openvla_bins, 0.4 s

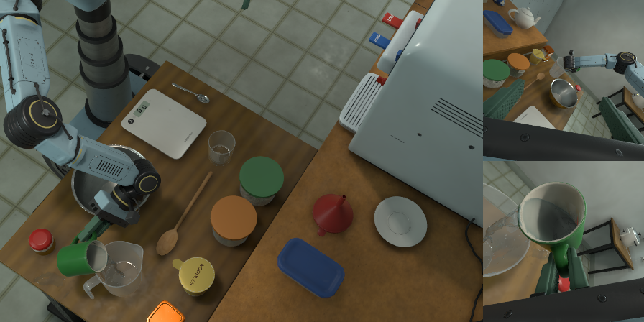R -382 189 1428, -69 73 6, -46 -37 -80, 14. L -41 -415 1438, -28 95 -10, -87 -30 -40, 110. Camera 1587, 10 -44 -89

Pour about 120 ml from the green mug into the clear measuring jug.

130 128 128 128 107 139 0 128 128 128 128 128 128 255
